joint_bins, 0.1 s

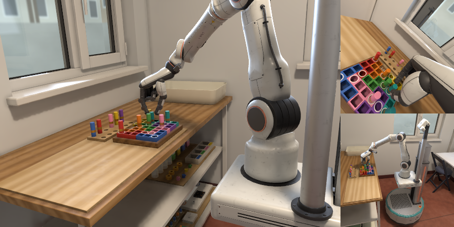R joints 35 10 111 38 49 -99, 588 -207 100, 9 1 -100, 95 29 9, 10, tips 21 44 176, 22 88 178, 10 63 95, -14 59 83, -31 57 75. Torso joints 355. Base. Camera -63 840 426, 46 -85 -27, -89 -46 -5

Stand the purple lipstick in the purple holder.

127 129 123 124 130 133 28 128 125 128 128 131 128 128 127 131 128 128 130 128 127 130 128 128 128 128
